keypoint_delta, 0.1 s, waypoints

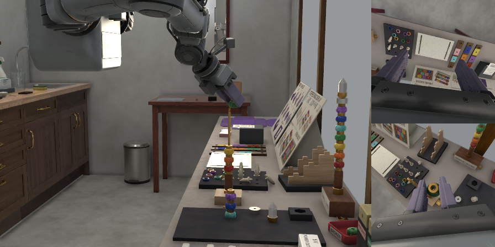R 130 138 1287, 57 67 47, 62 3 -78, 26. L 40 8 1782, 0 100 0, 9 0 100, 94. Base. Camera 1242, 0 15 99, 100 0 0

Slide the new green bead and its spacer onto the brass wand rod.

R496480545516507472484504513 L500499500 B500500500
